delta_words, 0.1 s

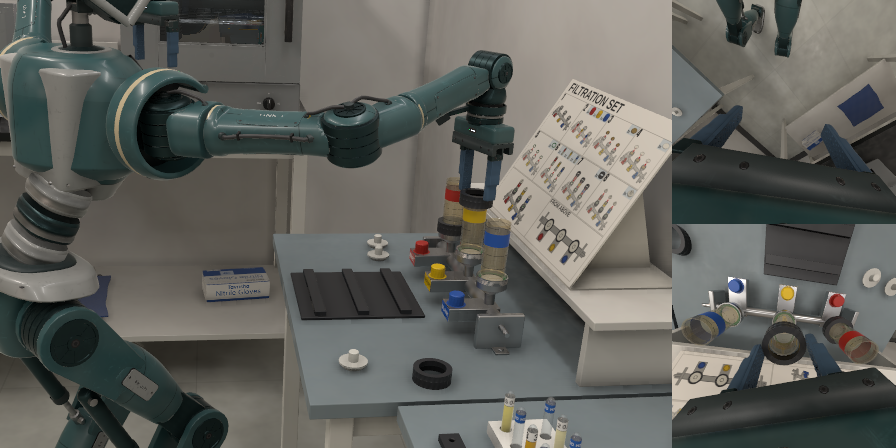R 271 412 1393, 0 100 -1, -49 1 87, 58. L -375 272 1789, 0 100 0, -72 0 69, 110. Base. Camera 1391, 2 33 94, 100 -5 0

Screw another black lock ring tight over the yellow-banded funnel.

R down 9 tipaway 0 close 3 L right 0 B500500500
